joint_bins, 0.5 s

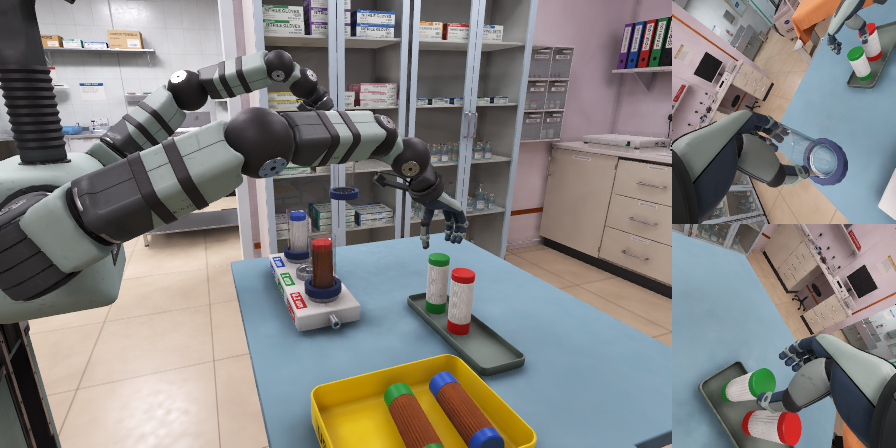R joints 116 9 45 46 41 -25 -45, 716 -150 160, 1 0 -100, 99 16 1, 53, tips 13 6 104, 18 72 105, 3 73 105, -10 73 102. L joints 133 17 56 57 56 -33 -61, 642 151 291, 0 1 -100, -92 38 1, 47, tips 13 -10 105, 18 -70 105, 4 -71 105, -10 -64 102. Torso joints 659. Base. Camera 239 -758 438, 37 88 -31, 92 -39 -1

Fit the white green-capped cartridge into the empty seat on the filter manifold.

127 130 128 131 127 130 128 170 128 128 128 128 128 128 128 128 128 128 128 128 128 128 128 128 128 128 128 103 128 128 128 128 128 128 128 128 128 128 128 128 128 128 128 128
